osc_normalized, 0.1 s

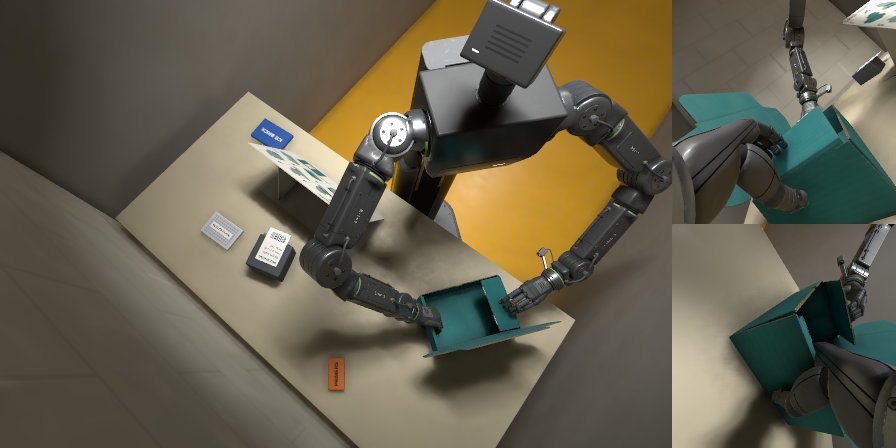R 437 -132 24, 42 1 -91, -9 100 -3, 3, tips 12 33 103, 18 48 105, 3 49 104, -11 50 101, -23 50 91. L 406 106 91, 23 -60 -77, -27 72 -64, 56, tips 12 -5 104, 18 -74 105, 3 -73 105, -11 -74 102, -23 -73 92. Base. Camera 524 -354 1264, -35 0 -94, 15 99 -6

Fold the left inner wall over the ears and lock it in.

[0.000, 0.000, 0.000, 0.000, 0.000, 0.000, 1.00, 0.000, 0.000, 0.000, 0.000, 0.000, 0.000, 0.000, 0.000, 0.000, 0.000, 0.000, 0.000, 0.000, 0.000, 0.000, 0.003, -0.032, -0.008, 0.098, 0.041, -0.016, -0.39, 0.000, -0.006, 0.000, 0.000, 0.000, 0.000, 0.000, 0.000, 0.000, 0.000, 0.000, 0.000, 0.000, 0.000, 0.000, 0.000, 0.000, 0.000]
